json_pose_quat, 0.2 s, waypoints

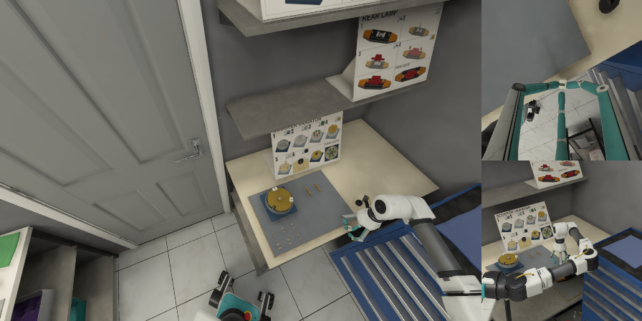R 589 -350 31, 0 0 -100, -28 -96 0, 16, tips 0 -11 198, 10 10 198, -16 9 200. Base. Camera 184 18 919, 53 23 -82, 39 -92 -1
{"arm": {"position": [0.589, -0.350, 0.031], "rotation": [0.000, 0.990, -0.142, -0.001], "gripper": 0.016, "thumb": [0.000, -0.011, 0.198], "index": [0.010, 0.010, 0.198], "middle": [-0.016, 0.009, 0.200]}, "base": [0.000, 0.000, 0.000]}

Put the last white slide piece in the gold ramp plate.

{"arm": {"position": [0.594, -0.316, 0.057], "gripper": 0.001, "thumb": [0.000, -0.005, 0.196], "index": [0.004, 0.001, 0.195], "middle": [-0.015, 0.009, 0.200]}}
